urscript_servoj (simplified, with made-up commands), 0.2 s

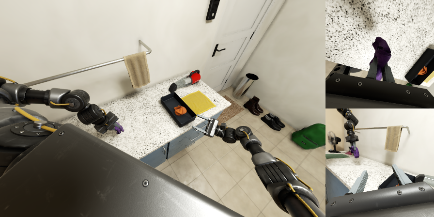R joints 41 14 -48 44 -64 48 157, 539 -10 442, 0 100 9, 93 -3 38, 70. L joints 43 88 -79 139 -49 -33 19, 286 422 446, 25 -8 -96, 92 -29 26, 14. Torso joints 941. Base. Head 25 52. Camera 118 32 1042, 56 26 -79, 42 -91 0
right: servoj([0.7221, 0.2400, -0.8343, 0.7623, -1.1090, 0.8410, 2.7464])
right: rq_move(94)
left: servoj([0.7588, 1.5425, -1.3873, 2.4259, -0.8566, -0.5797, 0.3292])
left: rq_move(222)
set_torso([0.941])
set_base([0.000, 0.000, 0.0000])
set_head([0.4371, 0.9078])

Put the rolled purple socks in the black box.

right: servoj([0.7235, 0.2396, -0.8366, 0.7598, -1.1087, 0.8433, 2.7460])
left: servoj([0.8846, 1.4077, -1.2995, 2.4566, -1.1665, -0.5630, 0.6998])
left: rq_move(235)
set_base([0.000, 0.000, -0.0005])
set_head([0.4350, 0.9079])
